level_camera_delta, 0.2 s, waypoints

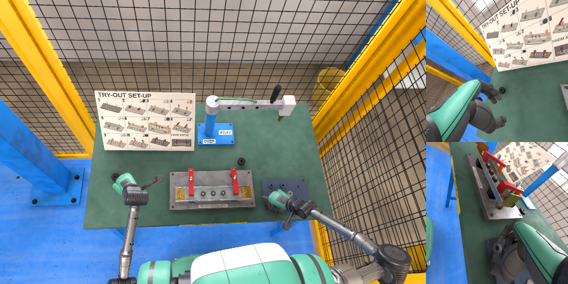R 370 1333 345, 0 100 0, -75 0 66, 11, tips 17 29 106, 18 65 107, 7 43 70, -10 40 62, -21 39 56. L -223 1167 362, 0 100 0, 62 1 -79, 33, tips 15 -23 125, 23 -71 125, 6 -71 126, -10 -40 66, -21 -39 59. Base. Camera 1336, 7 89 44, 100 -8 0

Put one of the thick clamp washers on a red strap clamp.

R500501500500500500497t501502500i500497500m500500497r500500498l501501498 L500500500t500500500r500500499l500500500 B500500500
